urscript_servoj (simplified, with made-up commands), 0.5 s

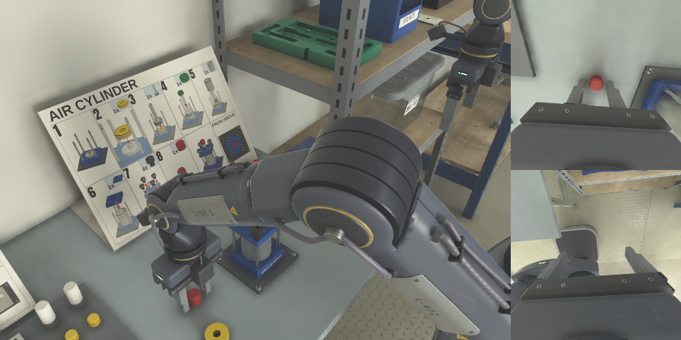R joints -33 -5 -20 110 -21 80 18, 329 -235 207, 0 0 -100, 0 -100 0, 110. L joints 10 37 -4 84 -21 56 -2, 519 339 19, 0 0 -100, 0 -100 0, 40. Torso joints 424. Base. Camera 141 588 650, 53 -58 -62, -74 -67 -1
right: servoj([-0.5743, -0.0846, -0.3424, 1.9282, -0.3751, 1.3918, 0.3203])
right: rq_move(0)
left: servoj([0.1817, 0.6403, -0.0675, 1.4711, -0.3664, 0.9775, -0.0356])
left: rq_move(162)
set_torso([0.424])
set_base([0.000, 0.000, 0.0000])

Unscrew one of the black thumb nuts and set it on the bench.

left: servoj([0.1537, 0.5149, 0.0373, 1.4358, -0.3990, 1.1741, -0.3871])
left: rq_move(186)
set_base([0.000, 0.000, 0.0001])
